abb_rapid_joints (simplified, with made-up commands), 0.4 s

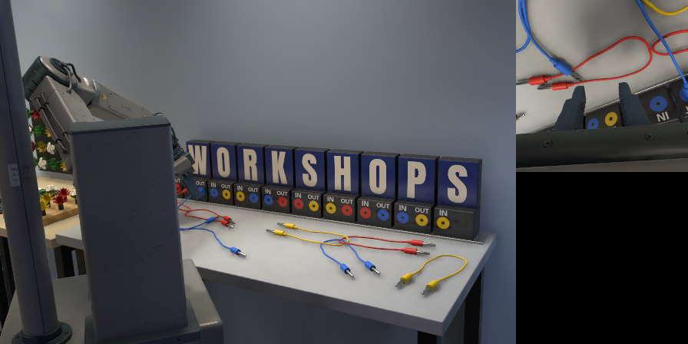R joints -29 54 -62 100 36 39 38, 591 -210 959, 9 -44 -89, 98 19 1, 38. Torso joints 544. Base. Camera -926 23 1371, 94 -26 -23, -28 -96 -5
MoveAbsJ [-28.9,53.8,-62.5,100.3,36.3,38.8,37.9], v10, fine, tool0;
g_MoveTo 38.4;
Set_torso [544.0];
Set_base [0.0,0.0,0.0];

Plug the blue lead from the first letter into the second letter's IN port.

MoveAbsJ [-33.8,54.6,-67.4,107.6,37.5,41.3,45.9], v150, fine, tool0;
